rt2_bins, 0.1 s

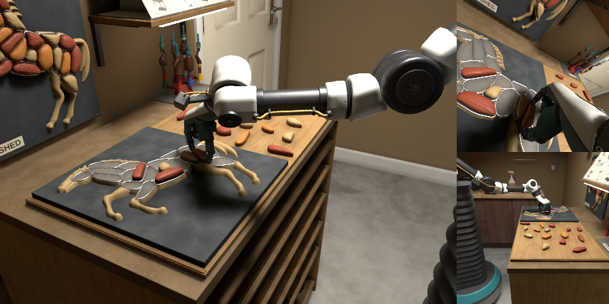R 650 -250 52, 0 0 -100, 70 -71 0, 36, tips 15 11 124, 15 81 126, 7 44 72, -10 40 64, -21 39 57. Base. Camera 464 514 471, 14 -87 -47, -99 -15 -1

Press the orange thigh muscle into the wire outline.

0 128 127 130 128 128 128 199 128 128 128 128 128 128 128 128 127 128 128 127 128 129 127 128 128 128
